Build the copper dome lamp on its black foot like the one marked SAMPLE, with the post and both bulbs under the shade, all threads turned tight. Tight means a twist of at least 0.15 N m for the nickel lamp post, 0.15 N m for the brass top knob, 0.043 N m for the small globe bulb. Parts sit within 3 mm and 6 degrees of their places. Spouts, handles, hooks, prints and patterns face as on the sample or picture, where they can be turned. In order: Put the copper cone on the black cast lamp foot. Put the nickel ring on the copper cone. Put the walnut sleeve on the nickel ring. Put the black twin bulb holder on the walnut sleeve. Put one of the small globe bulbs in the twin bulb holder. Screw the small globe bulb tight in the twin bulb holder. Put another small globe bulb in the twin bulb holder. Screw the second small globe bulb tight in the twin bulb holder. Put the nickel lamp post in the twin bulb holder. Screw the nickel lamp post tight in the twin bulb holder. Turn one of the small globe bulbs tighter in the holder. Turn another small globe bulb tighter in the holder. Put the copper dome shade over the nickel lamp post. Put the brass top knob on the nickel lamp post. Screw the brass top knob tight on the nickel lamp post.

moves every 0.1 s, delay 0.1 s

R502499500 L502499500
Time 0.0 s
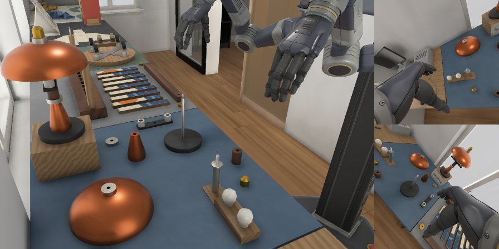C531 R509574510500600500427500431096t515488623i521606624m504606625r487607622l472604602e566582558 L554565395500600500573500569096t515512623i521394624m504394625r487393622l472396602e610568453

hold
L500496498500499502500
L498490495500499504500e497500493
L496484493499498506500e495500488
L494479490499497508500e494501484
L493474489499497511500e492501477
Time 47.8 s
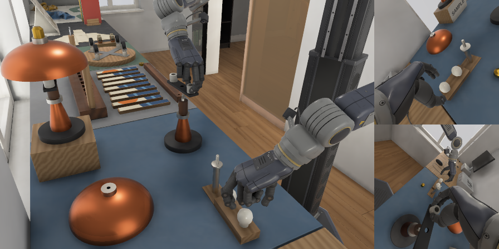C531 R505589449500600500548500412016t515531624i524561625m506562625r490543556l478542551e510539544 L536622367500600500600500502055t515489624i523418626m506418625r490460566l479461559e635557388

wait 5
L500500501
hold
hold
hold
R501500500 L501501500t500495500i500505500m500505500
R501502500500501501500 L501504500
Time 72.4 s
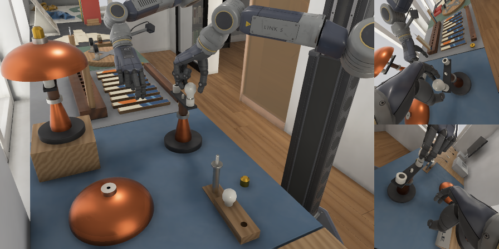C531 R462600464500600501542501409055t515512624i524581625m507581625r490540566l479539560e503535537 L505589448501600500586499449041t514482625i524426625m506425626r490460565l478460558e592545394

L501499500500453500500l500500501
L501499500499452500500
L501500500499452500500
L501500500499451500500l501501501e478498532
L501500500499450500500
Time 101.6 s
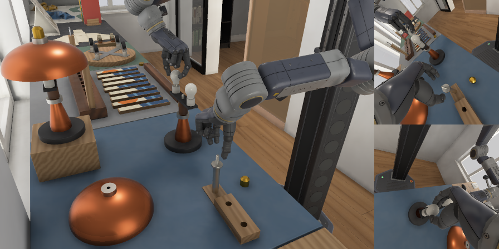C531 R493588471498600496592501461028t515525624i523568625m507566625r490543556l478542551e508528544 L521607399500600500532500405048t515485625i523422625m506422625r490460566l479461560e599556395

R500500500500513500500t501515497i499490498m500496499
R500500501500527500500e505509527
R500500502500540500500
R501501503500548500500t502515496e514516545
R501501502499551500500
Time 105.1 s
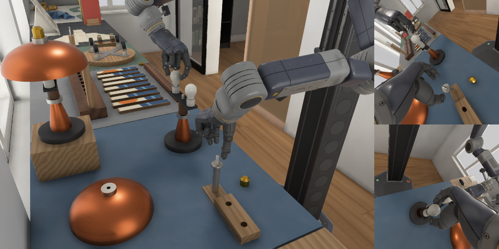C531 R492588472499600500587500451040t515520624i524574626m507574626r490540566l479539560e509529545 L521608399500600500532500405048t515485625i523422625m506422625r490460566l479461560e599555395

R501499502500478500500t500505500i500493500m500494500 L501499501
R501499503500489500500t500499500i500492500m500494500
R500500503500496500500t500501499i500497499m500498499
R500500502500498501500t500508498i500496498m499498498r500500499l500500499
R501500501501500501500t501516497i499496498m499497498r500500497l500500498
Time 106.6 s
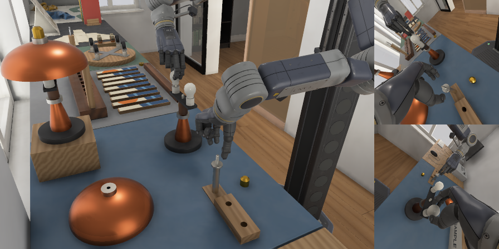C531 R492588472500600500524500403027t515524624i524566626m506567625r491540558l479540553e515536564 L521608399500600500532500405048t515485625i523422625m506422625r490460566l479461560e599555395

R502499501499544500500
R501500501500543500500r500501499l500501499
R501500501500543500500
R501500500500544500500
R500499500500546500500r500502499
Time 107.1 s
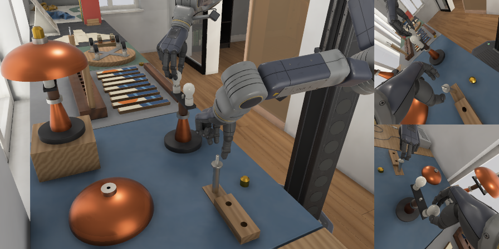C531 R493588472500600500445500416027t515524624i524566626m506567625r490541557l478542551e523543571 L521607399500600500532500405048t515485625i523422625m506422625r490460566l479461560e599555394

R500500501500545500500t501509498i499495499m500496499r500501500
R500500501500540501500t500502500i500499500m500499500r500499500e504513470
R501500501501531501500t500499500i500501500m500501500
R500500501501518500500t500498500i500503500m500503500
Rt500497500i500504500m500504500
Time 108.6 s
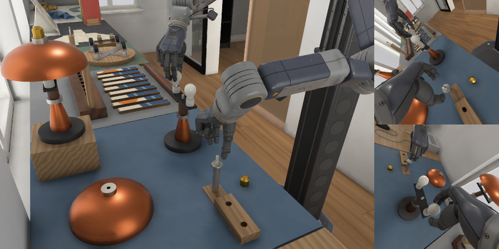C531 R493588472499600501473501404042t515518625i523575626m507575626r490540565l478540559e521540572 L521608399500600500532500405048t515485625i523422625m506422625r490460566l479461560e599555395

R500498500499456500500l500499501
R501498500499454500500
R501499500500452500500
R501500500500451500500
R501499500500451500500l501500500e484481451
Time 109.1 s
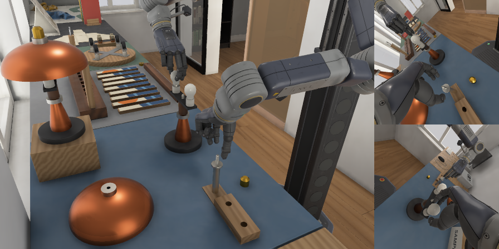C531 R492588472500600500555501416042t515518625i523575626m507575626r490540566l478539560e513534561 L521607399500600500532500405048t515485625i523422625m506422625r490460566l479461560e599555395

R501499500500450500500t500501500i500498500m500498500
R501499500499455500500t500506500i500493500m500494500
R502499501500462500500
R501499502500475501500t500505500i500493500m500494500
R501499502500489501500t500505500i500493500m500494500
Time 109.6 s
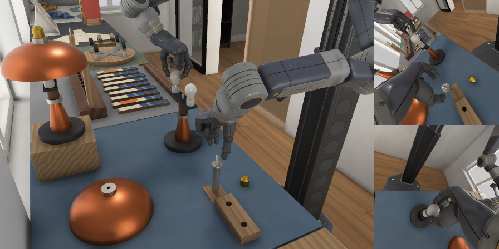C531 R492588471500600500598500482031t515523625i524569626m507569626r490540566l479539560e508525535 L521608399500600500532500405048t515485625i523422625m506422625r490460566l479461560e599555395

Rt500500499i500498499m500494499
Rt500506499i500497499m500498499
Rt501512497i499495498m500497498r500501498l500500498
Rt502517496i499493498m499495497r500500497
Rm499493497r500500497l501500497
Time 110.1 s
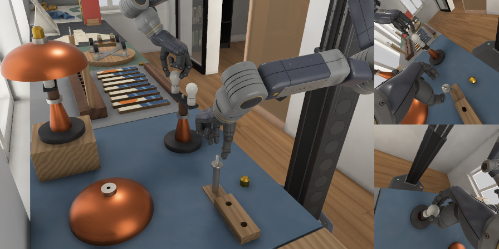C531 R492588472500600500599500487028t515524624i524566625m507567626r490540565l479539559e508524532 L521608399500600500532500405048t515485625i523422625m506422625r490460566l479461560e599555395

R501500501500506500500i499492498r500500497e499499505
R501500502500519500500t501515497r500500497l501501497
R501500503500532500500r500500497
R501500503499542500500e504516547
R501500502499547500500r500500497l500500498
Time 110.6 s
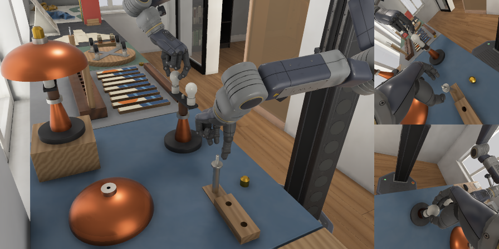C531 R492588472499600500589501454027t515525624i524566625m506566625r491540560l480540555e508527541 L521608399500600500532500405048t515485625i523422625m506422625r490460566l479461560e599555395

R501500502499549500500
R501500501500549500500e516514544
R502499501500548500500r499501498l500501499
R502500501500547500500
R501500501499545500500e519518519
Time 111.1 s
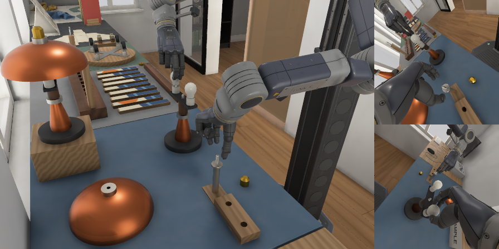C531 R493588472499600500519500402027t515525625i524566625m506566625r490541557l479540552e515534566 L521607399500600500532500405048t515485625i523422625m506422625r490460566l479461560e599555395

R501500501499544500500r500502499l500501499
R501500501500543500500
R501500500500543500500
R501500500500545500500
R501500500500548500500t502514496m500494498
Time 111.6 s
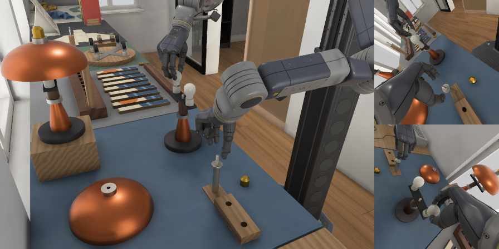C531 R493588472500600499441499419027t514525624i524566625m506566625r490542556l478542551e524545571 L521607399500600500532500405048t515485625i523422625m506422625r490460566l479461560e599555395

R500500500500545500500t501506499i500497499m500497499
R500501501501538500500t500499500i500501500m500501500e502511469
R500501502501525500500t500498500i500502500m500502500
R501501501501513500500t500497500i500503500m500503500
R501501502501504500500t500497500i500504500m500504500
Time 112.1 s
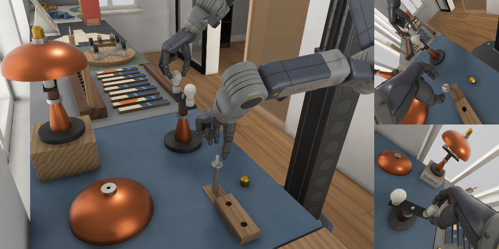C531 R493588472500600499404500472031t514522624i524568625m506568625r490542556l478542551e529554557 L521608399500600500532500405048t515485625i523422625m506422625r490460566l479461560e599555395

R501500502500498500500t501495500i500506500m500506500r500498502l500499502
R501499502500488500500t501497500r500498506l500499503
R501499501500476500500l501497504
R500500502500465500500l501499505e494487528
R500500502500457500500r500500502
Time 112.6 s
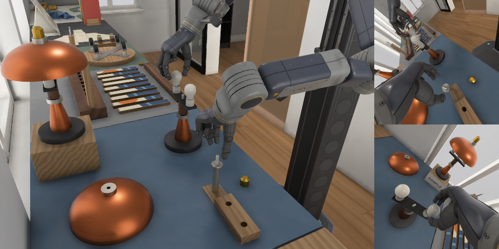C531 R493588472500600500413500450041t515518624i524574625m506574625r490540562l479539555e529553560 L521608399500600500532500405048t515485625i523422625m506422625r490460566l479461560e599555395

R500499502500454500500t500501500r500500502l500500503
R500499501500454500500r500500502
R500499501500456500500r500500502l500500502
R500499501499457500500r500500502
R501499500499457500500
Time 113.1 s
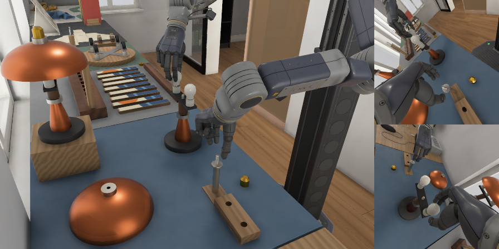C531 R493589472500600501479501402041t515519624i524574625m506575625r490540565l479539559e521541572 L521607399500600500532500405048t515485625i523422625m506422625r490460566l479461560e599555394

R501499500499455500500
R501499500500452500500
R501499500500451500500
R501499500499451500500e482482455
R501499500499451500500
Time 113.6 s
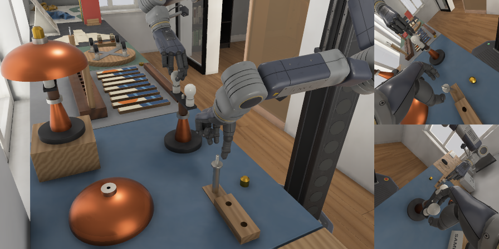C531 R492589472500600500561500421041t515519624i524574625m506575625r490540566l479539560e513534559 L521607399500600500532500405048t515485625i523422625m506422625r490460566l479461560e599555395

R501499500500454500500t500505500i500495500m501495500
R501499501500460500500
R501499501500469501500t500505500i500495500m500495500
R501499502500482501500t500504500i500494500m500495500
R501500502500492500500t500499500m500495500
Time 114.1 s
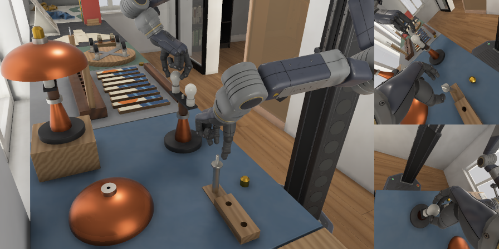C531 R492588471500600499598500481031t515524625i524569626m506569625r490540566l479539560e508525535 L521608399500600500532500405048t515485625i523422625m506422625r490460566l479461560e599555395

R501500503500496500500t500501500i499499500m500499500
Rt500509498i499498499m500499499r500500499l500500499
R501500501500501501500t501515496i499496498m500497498r500500497l500500497
R501500501500507500500t501516496i499493498m500494498l501500497e498499505
R501500502500518500500r500500497
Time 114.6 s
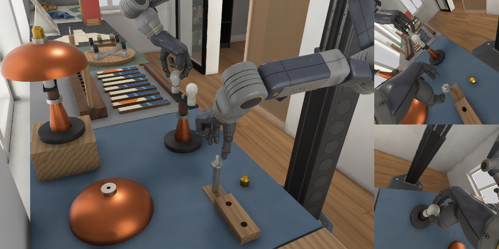C531 R492588472500600499599500484028t515525624i524568625m507568625r490540564l478539558e508525533 L521608399500600500532500405048t515485625i523422625m506422625r490460566l479461560e599555395

R501500502500530500500i499492498m499493498r500500497l501501498
R501500503500540500500l501500498
R501500502500546500500r500500497l500500498e509516549
R501500502500549500500l500500498
R501500502500549500500r500501497l500500498
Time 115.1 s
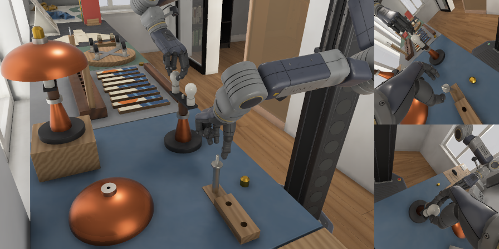C531 R492589472500600500574500432027t515525624i524567625m506567625r490540560l479540555e510531552 L521607399500600500532500405048t515485625i523422625m506422625r490460566l479461560e599555395

R501499501499547500500e516512538
R502499501499546500500l500501498
R502500501500545500500e519518520
R501500501500543500500r499501499
R500500501500543500500
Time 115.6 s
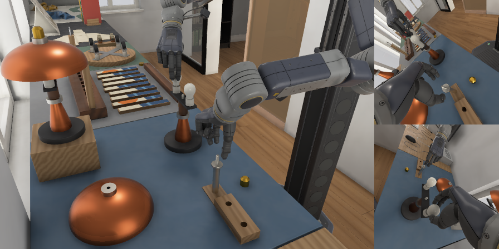C531 R493589472500600500495500400027t515525624i524567625m506567625r491541557l479541552e519539571 L521608399500600500532500405048t515485625i523422625m506422625r490460566l479461560e599555394

R501500500500544500500r499501499l500501499
R501499500500546500500
R500500500500548500500t501513497i499493499m500494498r500501499
R500500500500545500500t500506499i500497499m500497499
R501500501501538500500t500499500i500500499m500501500r500500501l500499501
